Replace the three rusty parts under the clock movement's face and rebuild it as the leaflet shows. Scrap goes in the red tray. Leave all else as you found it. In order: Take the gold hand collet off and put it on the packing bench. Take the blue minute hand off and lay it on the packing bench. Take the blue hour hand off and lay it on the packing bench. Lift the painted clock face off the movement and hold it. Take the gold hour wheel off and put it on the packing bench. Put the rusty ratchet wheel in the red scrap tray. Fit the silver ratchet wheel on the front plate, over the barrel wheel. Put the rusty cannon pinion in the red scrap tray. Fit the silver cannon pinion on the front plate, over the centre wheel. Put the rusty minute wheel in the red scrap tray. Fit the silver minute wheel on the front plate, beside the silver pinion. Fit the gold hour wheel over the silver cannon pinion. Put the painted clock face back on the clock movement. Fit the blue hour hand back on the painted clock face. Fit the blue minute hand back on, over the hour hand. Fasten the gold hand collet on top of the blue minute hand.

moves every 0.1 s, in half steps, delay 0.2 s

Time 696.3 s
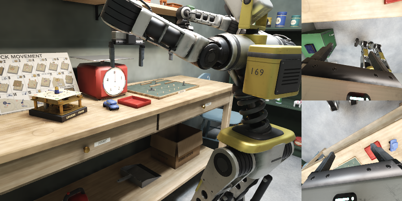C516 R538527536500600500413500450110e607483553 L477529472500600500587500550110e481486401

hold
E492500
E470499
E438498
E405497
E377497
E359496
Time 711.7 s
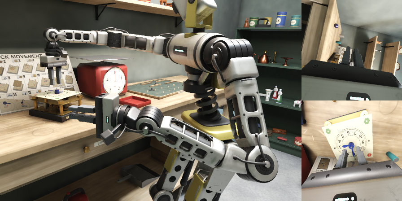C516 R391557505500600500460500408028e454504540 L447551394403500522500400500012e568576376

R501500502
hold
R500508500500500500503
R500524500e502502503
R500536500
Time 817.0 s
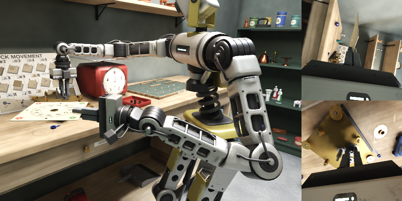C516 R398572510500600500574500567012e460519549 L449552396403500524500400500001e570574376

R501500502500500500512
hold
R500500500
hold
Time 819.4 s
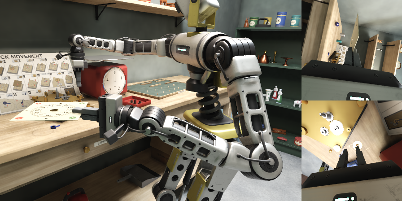C516 R412563525500600500454500589024e471516569 L449552396403500524500400500001e570574376

R524524524500440500500
R522532526502442499500
R519542521502448499500
R514556515499460498500
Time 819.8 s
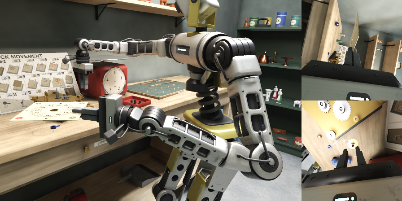C516 R417568531499600500420500560024e476517574 L449552396403500524500400500001e570574376

R510562510499476498500
R505558506500490500500
R501540502
R500518500
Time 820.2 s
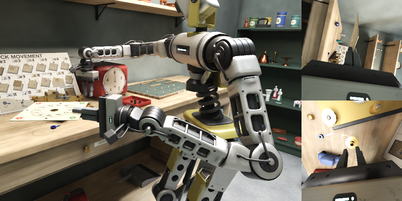C516 R420580534501600500408501538024e478520575 L449552396403500524500400500001e570574376

hold
R500500500
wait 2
R499516498500500500505e495496496
R498534497e496504495
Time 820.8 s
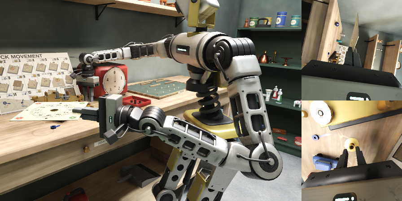C516 R420584534500600500407500538024e478521575 L449552396403500524500400500001e570574376

R496536498
R499530498
R500516500
hold
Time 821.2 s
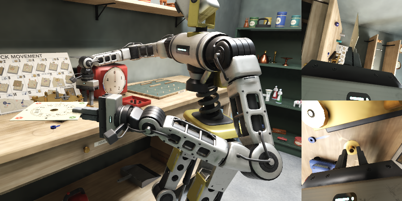C516 R419590533500600500407500538029e477522574 L449552396403500524500400500001e570574376

hold
R500500500500500500471
hold
hold
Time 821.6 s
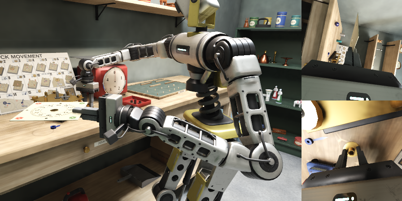C516 R419592533500600500407500538022e477523574 L449552396403500524500400500001e570574376

hold
R500496500
R500476500
R500454500
R499442498
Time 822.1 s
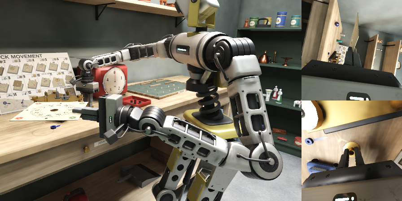C516 R419590533500600500407500538018e477522574 L449552396403500524500400500001e570574376

R496438495
R486432488
R475428477
R462426464
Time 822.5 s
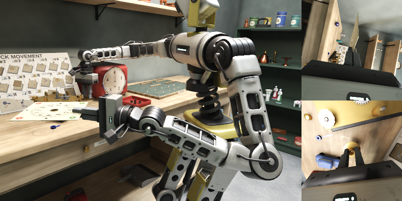C516 R418576532500600500407500538018e476519574 L449552396403500524500400500001e570574376

R453428453
R447426447
R445426449
R445428449
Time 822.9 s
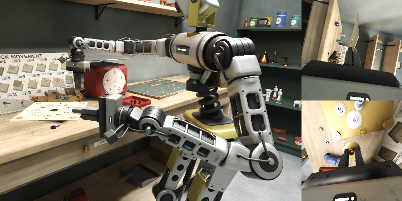C516 R408560523501600500407501538018e467515563 L449552396403500524500400500001e570574376

R447436447
R453470455
R463508465
R478532481
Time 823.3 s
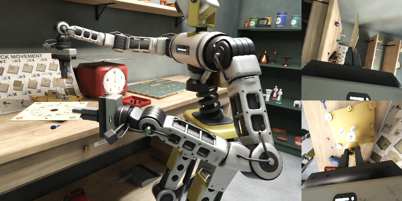C516 R397548512501600500407501538018e458509546 L449552396403500524500400500001e570574376

R492536493
R500530500
R501520502
hold
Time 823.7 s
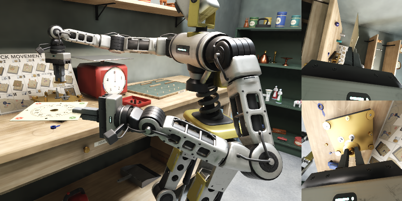C516 R394555509500600500407500538018e457511543 L449552396403500524500400500001e570574376

R500502500
hold
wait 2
R492502486
R482508473
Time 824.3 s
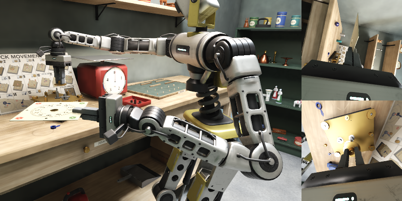C516 R394556509500600500408500538018e457512543 L449552396403500524500400500001e570574376

R484522477
R491534489
R496534498
R500526500
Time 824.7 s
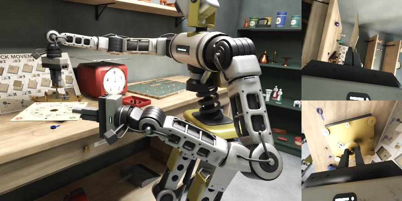C516 R391561505500600500407500538018e456513537 L449552396403500524500400500001e570574376

R502514499
hold
hold
R500512500
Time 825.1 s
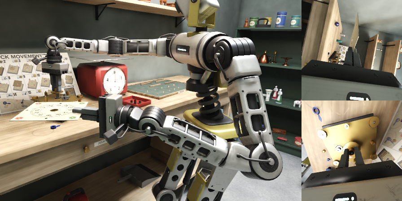C516 R391564505500600500407500538018e456515537 L449552396403500524500400500001e570574376

R500526500
R500530500
R500526500
R501516502
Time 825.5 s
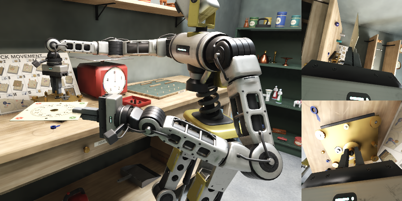C516 R391569505500600500408500538018e456517537 L449552396403500524500400500001e570574376

hold
hold
R500500500
R500500500500500500511
hold
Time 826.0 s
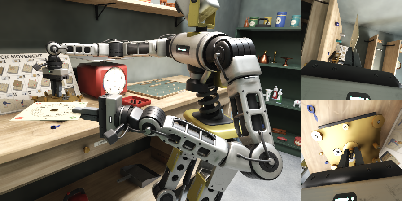C516 R391571505500600500407500538018e456518537 L449552396403500524500400500001e570574376

hold
hold
R500496500 L499496506
R500478500 L490496530501506502500
R500458500 L481498560501512502500
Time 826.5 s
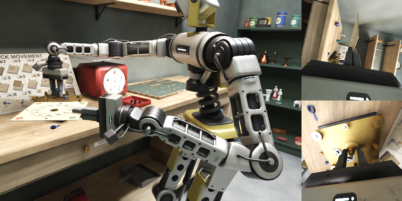C516 R391571505500600500407500538029e456517537 L449552396403500524500400500001e570574377

R500450500 L473498584500516503500
R500450500 L469498597500516503500
R500450500 L468498603500518503500
R500448500 L468496603501520502500
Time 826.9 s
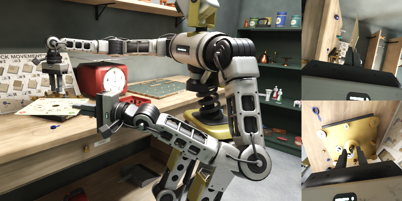C516 R391562505500600500407500538029e456513537 L444551410405500533500400500001e561578383

R502448499 L468496603500520500500
R502450499 L468498603500518500500
R500450500 L468498603501518502500
R500450500 L468498603501520502500
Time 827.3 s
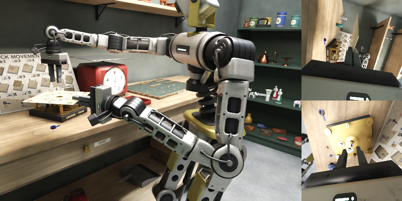C516 R391551505500600500407500538029e455508536 L437551433411500546500400501001e548580391

R500450500 L468498603500520503500
R500450500 L468498603501518502500
R501450502 L468498603501518502500
R501456502 L467498601501518502500
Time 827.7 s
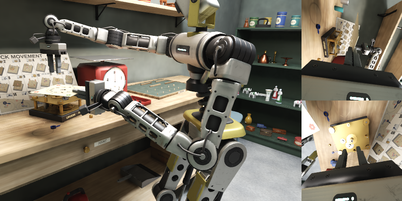C516 R391539505500600500407500538029e455502533 L429551458419500559500400501001e534579399

R500474500 L459500595501514502500
L450500589501510502500
R500500500 L439502582501506502500
L431504574
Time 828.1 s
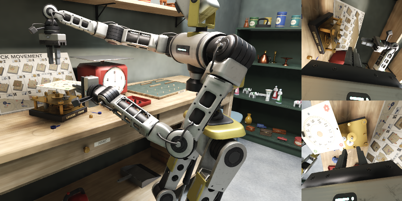C516 R391533505500600500407500538029e455498531 L421551476426500567501400500001e520573408

L432506565502502499500
L440506556
L460516536
L478526514501498502500
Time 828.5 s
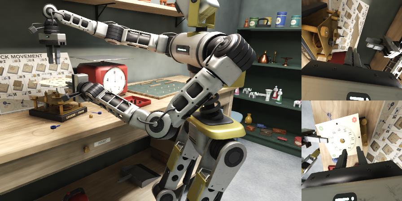C516 R391533505500600500407500538029e455498531 L406552494428500569500400500001e505561416

L489526499
L496518495e501502502
L503508500e499500496
Le499500496
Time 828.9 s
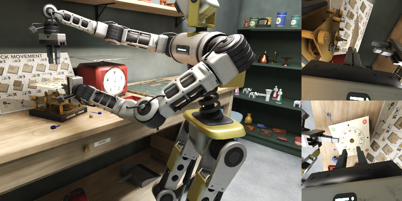C516 R391533505500600500407500538029e455499531 L403557496427500569500400500001e502557416

Le503502500
Le503502500
Le504504502
Le504504502
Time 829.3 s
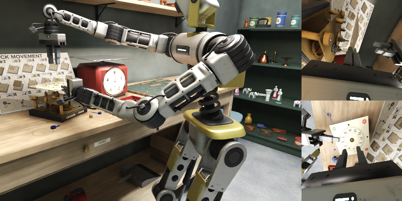C516 R391533505500600500407500538029e455498531 L403558496427500569500400500001e501557416

Le504504502
Le504504502
Le504504502
hold
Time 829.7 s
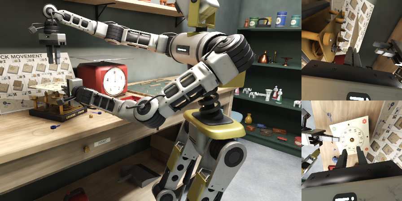C516 R391533505500600500407500538029e455499531 L403558496427500569500400500001e501557416

hold
L503508500
L506520501
L506526501
L503524500
L503518500
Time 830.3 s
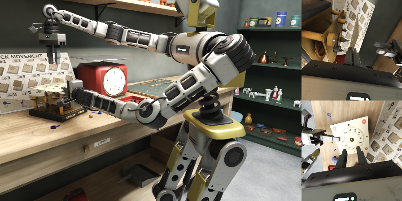C516 R391533505500600500407500538029e455499531 L403561496427500569500400500001e504560420

L503512500
hold
L500500500502498499500
hold
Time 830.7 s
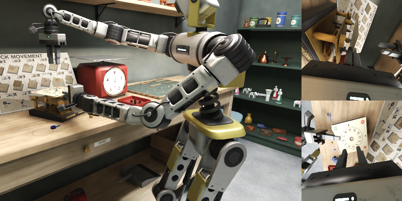C516 R391533505500600500407500538029e455499531 L403565496427500569500400500001e507562424

L502496499501500502500
hold
hold
hold
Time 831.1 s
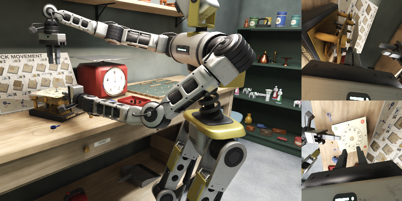C516 R391533505500600500407500538029e455499531 L403565496427500568500400500001e506562423

hold
hold
L504494502
hold
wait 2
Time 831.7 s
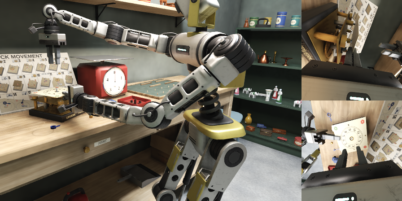C516 R391533505500600500407500538029e455499531 L404565496427500568500400500001e506562423

L500502500
L500506500
L503510500
L503510500
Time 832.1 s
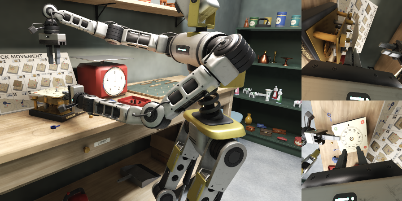C516 R391533505500600500407500538029e455499531 L403566496427500568500400500001e507562424

hold
hold
hold
L502494499
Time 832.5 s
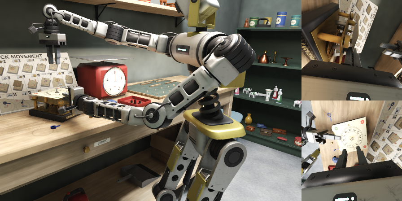C516 R391533505500600500407500538029e455499531 L403567496427499568501400500001e508563426

L503488498
L503488498
hold
L503498500
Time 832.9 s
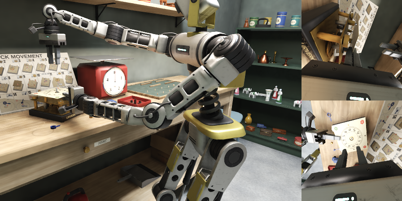C516 R391533505500600500407500538029e455499531 L404566496427500568500400500001e507562423

L502504499
L502506499
L501506502
L501506502
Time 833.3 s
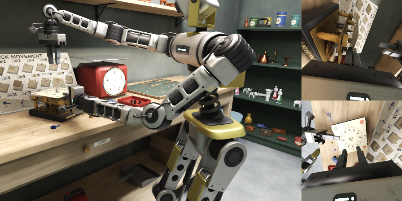C516 R391533505500600500407500538029e455499531 L404566496427500568500400500001e508563424

hold
hold
L500496500
L500488500
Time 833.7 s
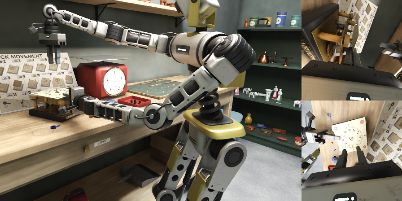C516 R391533505500600500407500538029e455499531 L404567496427499568501400500001e508563425

L500488500
hold
L503498500
L502504499
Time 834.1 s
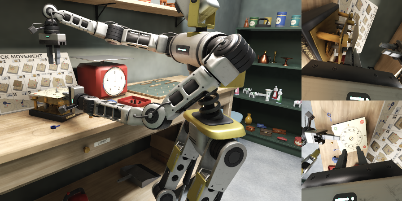C516 R391533505500600500407500538029e455499531 L404566496427500568500400500001e507562423

L502506499
L501506502
hold
hold
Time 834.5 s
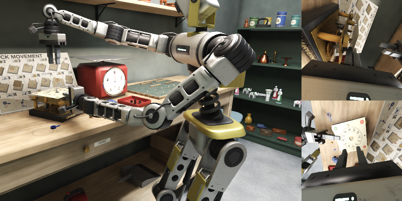C516 R391533505500600500407500538029e455498531 L404567496427500568500400500001e508563425

hold
L499498498502502499500
L497492500
L496490501499502498500
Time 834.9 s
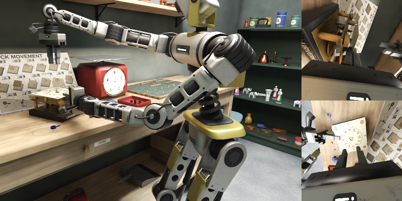C516 R391533505500600500407500538029e455499531 L404567496427499568501400499001e508563426

L497492500
L499498498
L503502500
L501504502
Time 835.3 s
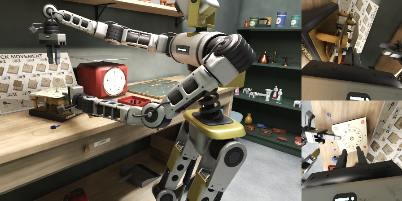C516 R391533505500600500407500538029e455499531 L403566496428501569500400501001e507562424

L501504502
hold
hold
L502496499
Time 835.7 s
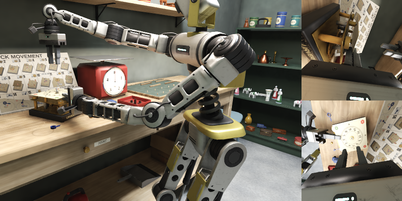C516 R391533505500600500407500538029e455499531 L403568496428501569499400500001e507562426

hold
R500500500500500500505 L502498499501500502511
hold
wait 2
R502504496500498500500 L502500499
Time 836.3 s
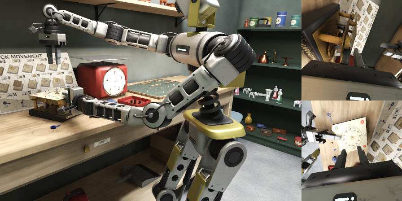C516 R391533505500600500407500538034e455498531 L403567496428500569500400500012e507562426

R507520480500494500500 L508500491
R512538460500490500500 L518500481
R516554442500486500500 L528500471
R519562430500484500500 L536500465
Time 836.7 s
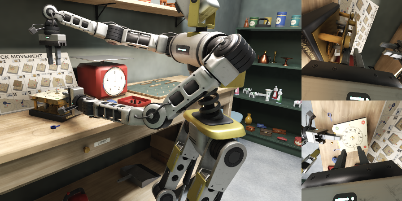C516 R392536502500600500406500535034e455501531 L405567495428500569500400500012e509564422

R521566426500482500500 L541500461e506504410
R522566427500482500500 L542496460
R518558438498484501500 L543496457e479454385
R514548449498488501500 L540496454500498500500e483448397
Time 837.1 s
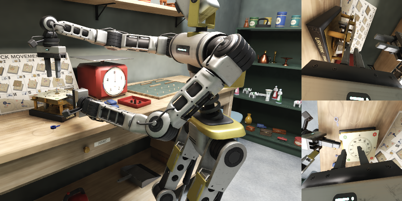C516 R397549487500600500403500523034e454509527 L412567487427500569500400500012e510565403

R513544455500490500500 L539496449500496500500e499460417
R517550447500488500500 L538490435500492500500e519472423
R518560435500484500500 L539484417500488500500
R516568439500484500500 L536482406500486500500
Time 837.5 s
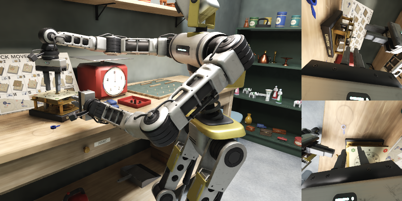C516 R400560476500600500401500514034e454514522 L421566476426500567500400500012e509555383

R513570455500488500500 L533478402500484500500
R508568471 L531478403500482500500
R505562481498496501500 L531476403500482503500
R503556490 L532478400500482503500
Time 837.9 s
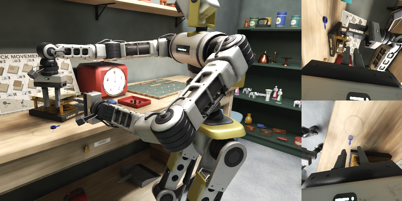C516 R403575464500600501400500504034e455520514 L429563456418501558499400500012e518549366

R500550497 L532478400500482500500
R500532500500500500500 L530476401500482500500
L530478401501482502500
L533478402501482502500
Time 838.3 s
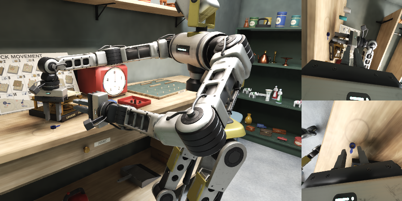C516 R404587463500600500400500503034e456525512 L436558434411501546499400500012e532543353

L533478402498480501500
L532480404498482501500e567456466
L532480407500484500500
L526482419500484500500
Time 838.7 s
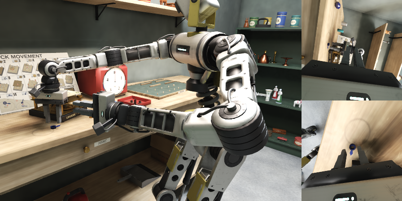C516 R404587462500600500400500503034e456525512 L443553413406500533500400500012e548535345

L521486439500488500500
L510494464500494500500
L502498486
hold
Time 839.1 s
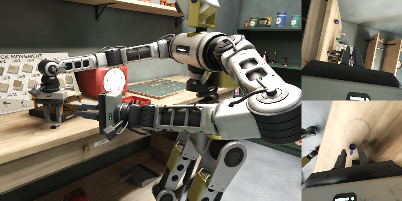C516 R404587462500600500400500503034e456525512 L449550397403500524500400500012e557529342

L500500500
hold
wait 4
L500504500
hold
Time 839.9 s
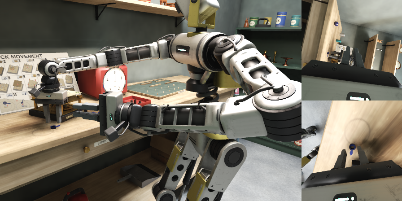C516 R404587463500600500400500503034e456525512 L449550397403500524500400500012e558529342

hold
hold
R496512498
R495524496
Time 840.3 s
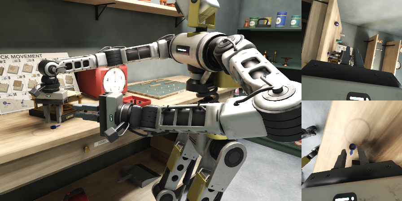C516 R404587463500600500400500503034e456525512 L449551397403500524500400500012e557529342

R498528497
R499524498
hold
R500504500
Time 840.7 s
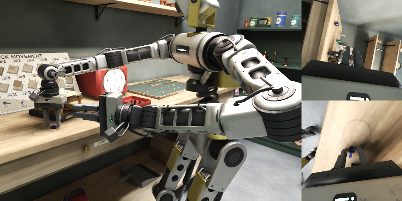C516 R403592462500600500400500503034e456527509 L449551397403500524500400500012e557529342

R500500500
hold
R500500500500500500466
hold
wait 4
